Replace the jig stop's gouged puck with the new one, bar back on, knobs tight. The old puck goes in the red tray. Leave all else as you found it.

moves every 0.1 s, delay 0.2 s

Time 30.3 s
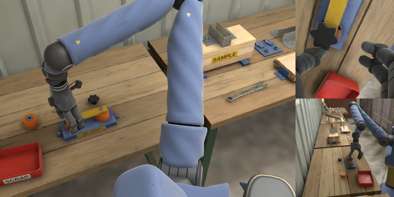C545 R427732449500600501569501427064t500453677i515541678m485540678e530616481

R527499512500507499500t500504499e528507503
R520500520500507499500t500499500e524505502
R511499523500506499500t500495501e515505503
R499499523500506499500t500494501e504506505
R490499520500506499500t500494501e494502503
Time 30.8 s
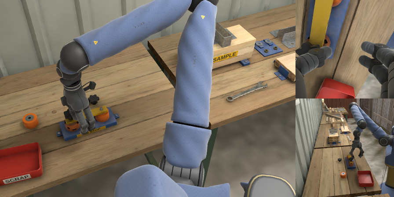C545 R438731451499600500562500422054t500464675i515541678m485540678e542620483

R480499512500506500500t500494501
R474498504501505500500t500494501
R471498493501505500500e470497501
R472498484501505500500e469501504
R479498477500505501500e477501502
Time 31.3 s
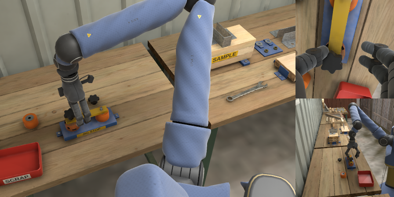C545 R432732460500600499553499415061t500457677i515541678m485540678e538619483

R488498474500504501500t500504500e484498499
R500497473500505501500t500505500
R509498476500505501500t500506500
R518498483499505501500
R526499492499506500500t500507499
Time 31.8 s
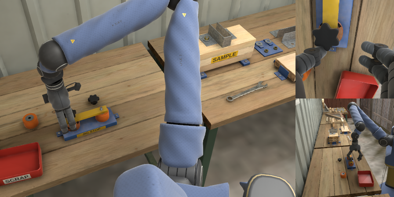C545 R423731450500600501545500411064t500453677i515541678m485540678e526617481

R529499503499506500500
R527500511500507499500e527507504
R518500518500508499500t500496501e522504501
R509499521500509499500t500494501e514505503
R497499522500509499500t500494501e502505505
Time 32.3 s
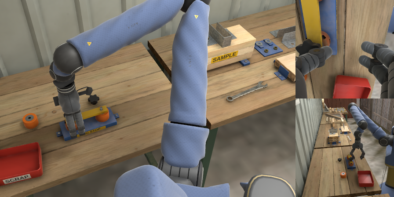C545 R434731447499600500537500407053t500465676i515541678m485540678e537620484

R487499519500509500500t500493501e491501502
R477499512500509500500t500494501e480497500
R472498505501508500500t500495500e474496499
R479498501t500498500e481497499
Rt500501500e494501501
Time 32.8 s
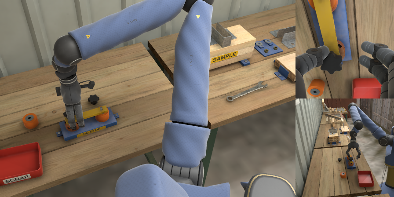C545 R432731458500600499521499402061t500457677i515541678m485540678e536620484

R500498498500500501500t500502500
Rt500503500
Rt500504499
Rt500501499i500496500m500496500
R500498501i500488500m500488500
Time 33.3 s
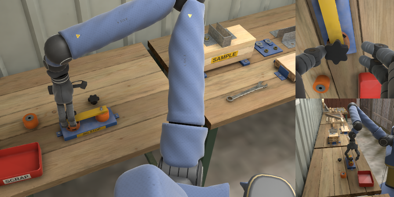C545 R426731458500600500517500401064t500454677i515541678m485540678e531619483

R500498504m500488500
R500498505i500489500m500490500
R500499504t500506500i500499500m500499499
R500499503t500513499i500497499m500496499
R500499502t500506500i500498500m500498500
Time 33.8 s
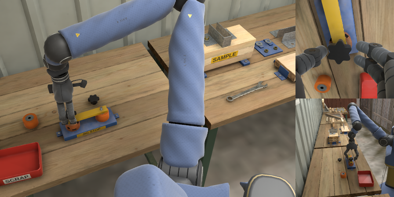C545 R426731460500600500517500401051t500455676i515529678m485528678e531619484

Rt500510500
R501498499500496500500t500501500i500499500m500499500
R501498499500480500500t500507498i500495498m500494498
R502499499500462500500t500512497i500490497m500489497
R502498500500452500500t500513497i500489497m500489497
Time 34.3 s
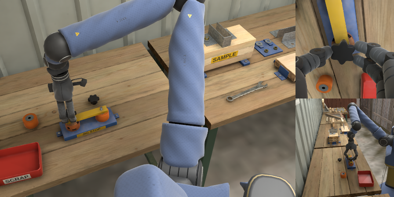C545 R426731461500600500519500402039t500465676i515527678m485527678e532619484

R502498500500451501500t500514497i500488497m500488497
R502498500500451501500
R502498500500450501500i500488497m500487496
R501498500500450500500
R501498500500450500500
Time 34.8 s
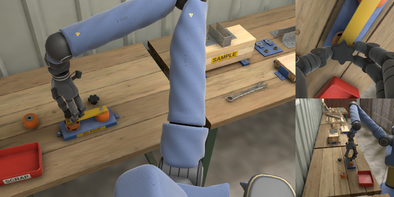C545 R426731461500600499583500444036t500467676i515526677m485525678e533616481

R500497500501451500500
R500497500500450501500
R500497500500450500500
R500497501500451500500
R500497500500451501500
